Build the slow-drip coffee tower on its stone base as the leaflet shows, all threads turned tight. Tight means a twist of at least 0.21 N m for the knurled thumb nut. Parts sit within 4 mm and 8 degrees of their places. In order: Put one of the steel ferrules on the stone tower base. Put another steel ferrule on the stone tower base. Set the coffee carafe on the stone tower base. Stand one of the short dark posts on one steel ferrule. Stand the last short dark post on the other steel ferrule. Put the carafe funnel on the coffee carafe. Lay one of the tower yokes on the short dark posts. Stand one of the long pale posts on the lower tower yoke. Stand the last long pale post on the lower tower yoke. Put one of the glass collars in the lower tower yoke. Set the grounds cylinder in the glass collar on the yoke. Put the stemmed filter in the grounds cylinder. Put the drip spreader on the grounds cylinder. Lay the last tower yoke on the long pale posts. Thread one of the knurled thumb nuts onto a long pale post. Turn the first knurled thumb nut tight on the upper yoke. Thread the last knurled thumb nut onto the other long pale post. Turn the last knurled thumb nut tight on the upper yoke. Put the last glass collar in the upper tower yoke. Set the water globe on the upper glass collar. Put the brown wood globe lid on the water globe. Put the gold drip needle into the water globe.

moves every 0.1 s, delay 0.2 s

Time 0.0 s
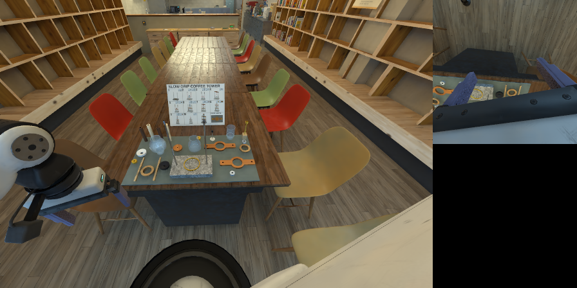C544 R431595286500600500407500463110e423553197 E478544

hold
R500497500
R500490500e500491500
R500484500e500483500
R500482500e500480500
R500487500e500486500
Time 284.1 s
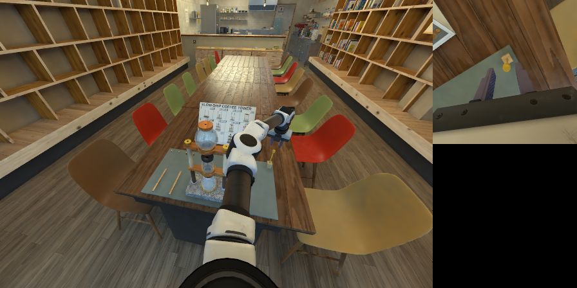C540 R589642413512597520587499451036e522578333 E510540

hold
hold
R500507499
R501515499
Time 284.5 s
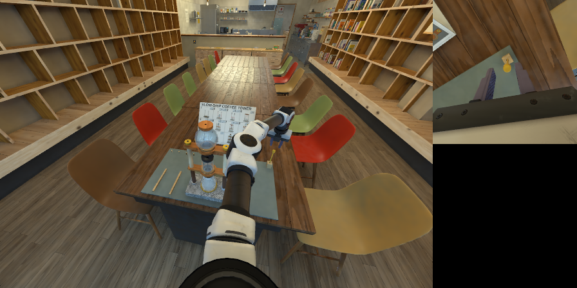C540 R589642414513597521587499451036e522578333 E510540

R501520499
R500519500
R500516500
R500512500
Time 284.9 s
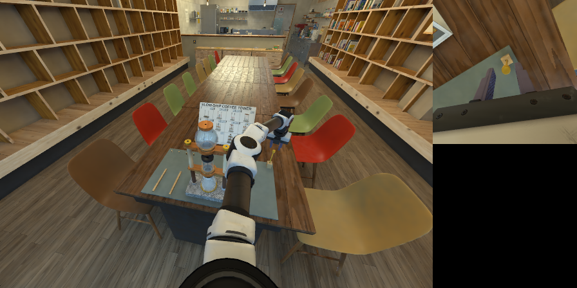C540 R589647413513597520587499451036e523581333 E510540

R500506500
hold
R500500500
R500500500500500500464
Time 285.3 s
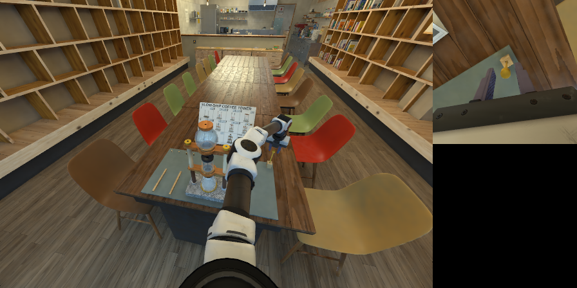C540 R589652413513597521587499451036e523584333 E510540

hold
hold
hold
hold
hold
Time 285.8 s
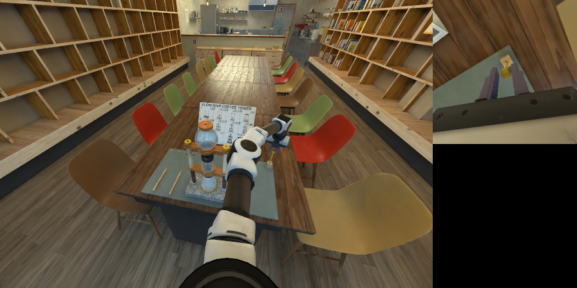C540 R589652413513597521587499451018e523584333 E510540

R501495499
R501485499
R500475500
R500471500
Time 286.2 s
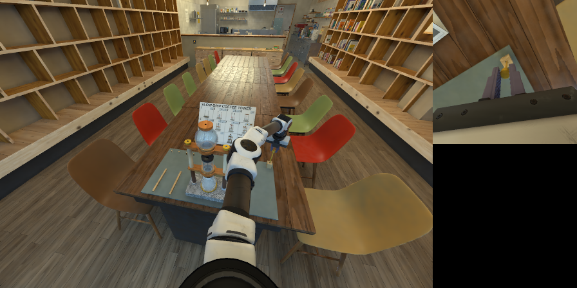C540 R589651413512597521587499451017e523583333 E510540

R497469498
R492465493
R485459488
R481455482
